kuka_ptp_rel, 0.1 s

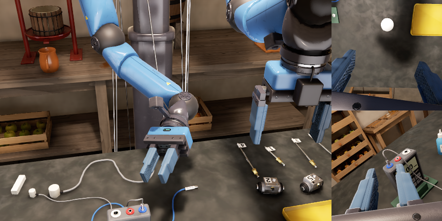R joints -42 15 64 -84 -61 -69, 610 -5 167, 92 -35 -18, -38 -89 -24, 30. L joints 0 49 66 0 -115 0, 683 216 312, 0 0 -100, 0 100 0, 94. Torso joints 821. Camera 1141 -13 633, -86 5 -51, 5 100 1

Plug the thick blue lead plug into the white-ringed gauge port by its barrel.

R: PTP_REL {A1 -0.55, A2 -0.16, A3 1.85, A4 4.29, A5 -1.20, A6 -0.60}
L: PTP_REL {A1 0.00, A2 0.02, A3 -0.06, A4 0.00, A5 0.03, A6 0.00}
